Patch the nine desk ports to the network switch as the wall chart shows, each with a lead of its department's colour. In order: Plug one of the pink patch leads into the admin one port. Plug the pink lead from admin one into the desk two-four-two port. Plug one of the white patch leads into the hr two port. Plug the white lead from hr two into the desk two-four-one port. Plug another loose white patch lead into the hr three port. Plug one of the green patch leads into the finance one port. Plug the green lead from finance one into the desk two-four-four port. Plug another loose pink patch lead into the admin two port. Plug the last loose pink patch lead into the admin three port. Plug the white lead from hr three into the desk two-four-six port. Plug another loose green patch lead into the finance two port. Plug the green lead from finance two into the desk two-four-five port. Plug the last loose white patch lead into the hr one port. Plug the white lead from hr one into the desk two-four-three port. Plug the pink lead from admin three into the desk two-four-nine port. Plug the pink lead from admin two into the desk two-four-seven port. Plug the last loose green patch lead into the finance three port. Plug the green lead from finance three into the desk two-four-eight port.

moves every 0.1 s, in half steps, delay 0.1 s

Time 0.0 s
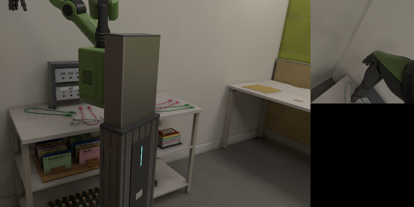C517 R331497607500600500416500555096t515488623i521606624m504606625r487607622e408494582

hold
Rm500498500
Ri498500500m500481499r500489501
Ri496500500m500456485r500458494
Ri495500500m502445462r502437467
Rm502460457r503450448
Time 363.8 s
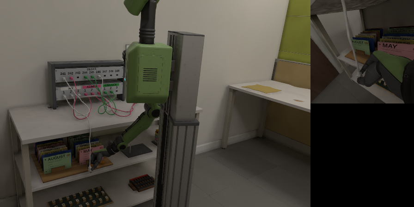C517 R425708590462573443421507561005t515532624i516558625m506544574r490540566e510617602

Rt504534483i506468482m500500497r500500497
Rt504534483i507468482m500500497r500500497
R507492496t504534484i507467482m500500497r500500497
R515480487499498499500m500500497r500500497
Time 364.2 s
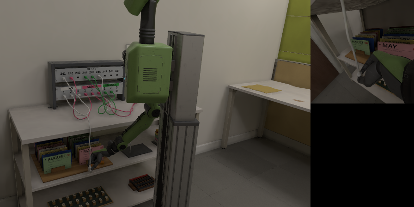C517 R425708590462573443421507561002t515534624i516558625m507544571r490540563e510617602

R525466480499496499500m500500497r500500497
R535454472497494497500
R539446468496494499500m500500497r500501497
R539446468494494497500
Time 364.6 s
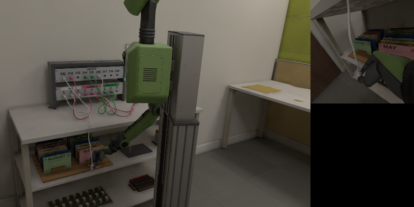C517 R430701586465572441420509559002t515534624i516558625m507544567r490540559e517613604

R533454474m500500497
R528462480497496497500r500501499
R518474487
R510488493m500501499r500502499
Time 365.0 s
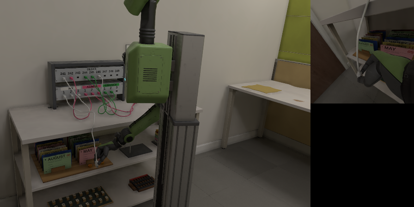C517 R437692580468571438418512556002t515534624i516558625m507544564r490541557e526607606

hold
R500498500499500501500
hold
hold
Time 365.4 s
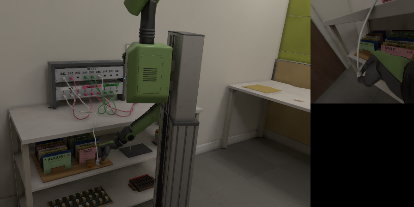C517 R438690579468571437418512556003t515534624i516558625m507545563r490543556e528606606

hold
R500498500
R500492500e500492500
R500482500e500482500
R500472500e499472499
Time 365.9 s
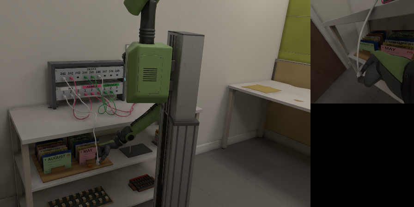C517 R438689579468571437418512556003t515534624i516558625m507545563r490543556e528604607

R500464500e500464500
R500456500e501458501
R500448500e503452506
R500446500e503450506
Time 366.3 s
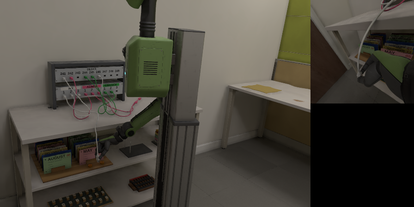C517 R438681579468571437418512555003t515534624i516558625m507545563r490543556e528595607

R501448499e503452503
R501450499e501452501
R500454500e500454500
R500452500e500454503
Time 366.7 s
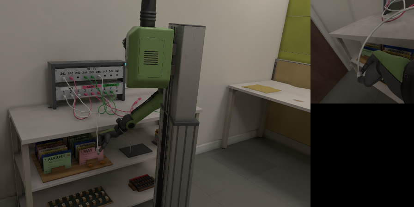C517 R438671579468571437418513555003t515534624i516558625m507545563r490543556e528587608

R500452500e501454501
R500452500e501454501
R500454500e500454500
R500454500e500454500
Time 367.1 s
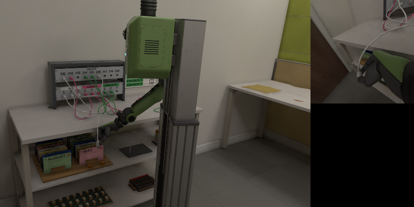C517 R438661579468571437418513555003t515534624i516558625m507545563r490543556e528577608

R500454500e500454500
R501454499e500454500
R501452499e501454501
R500454500e500454500
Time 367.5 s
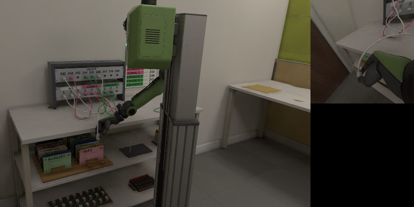C517 R438651579468571437418513555003t515534624i516558625m507545563r490543556e528567608

R500454500e500454500
R500454500e500454500
R500452500e501454501
R500452500e501454501
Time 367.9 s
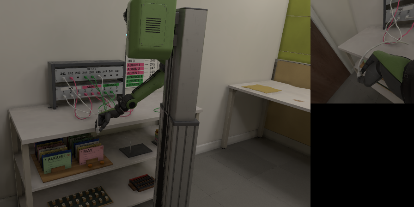C517 R438641579468571437418513555003t515534624i516558625m507545563r490543556e528557607

R500452500e501454501
R500456500e500456500
R500464500e498460493
R500474500e498470493
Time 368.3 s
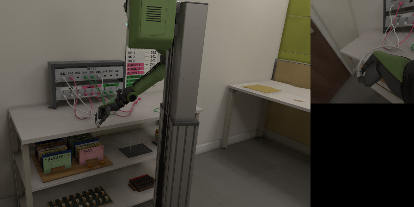C517 R438631579468571437418513555003t515534624i516558625m507545563r490543556e528547607

R500484500e498482496
R499492499t506533484
hold
hold
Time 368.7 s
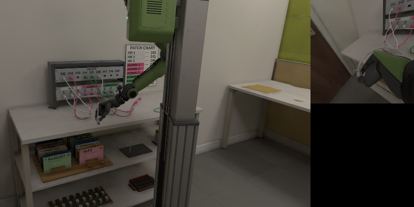C517 R439627579468571437418512556003t515534624i516558625m507545563r490543556e527542606

hold
R492484514504492504500
R485468530510482510500
R480456544514472514500
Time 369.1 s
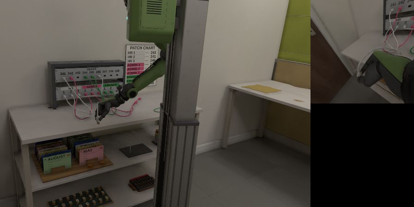C517 R438626580468571437417511554003t516534624i516558625m507545563r490543556e527542608

R477450550519466515500t503534483i507466481
R474446550522460515500
R476446549523458514500
R476450546524456512500
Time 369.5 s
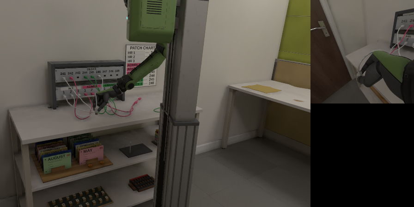C517 R433615591477577441405494529003t515534624i516558625m507545563r490543556e517529630

R477456547527454509500
R477464550530456506500
R476470551531456505500
R473476554534458505500
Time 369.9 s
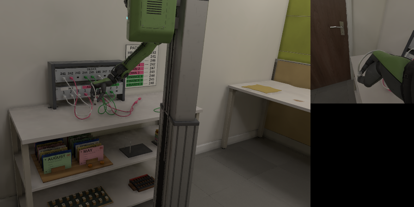C517 R429607602490587452401486495003t515534624i516558625m507545563r490543556e502514646

R469480559535462503500
R462484566538464506500
R456486572541466506500
R448488577544470509500
